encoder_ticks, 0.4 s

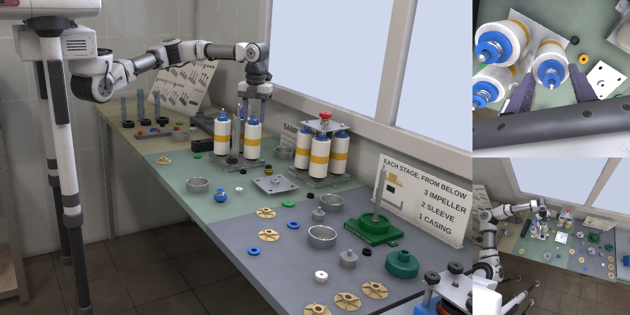R joints -30 101 84 96 79 94 74, 739 -169 177, 0 -1 -100, 64 -77 1, 50. Torso joints 664. Base. Camera -41 -1379 588, 47 80 -36, 87 -50 4
1704,3194,3005,3136,2944,3118,2887,50,664,0,0,2048

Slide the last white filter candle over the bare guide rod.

1711,3244,2956,3095,2894,3170,2903,70,664,0,0,2048
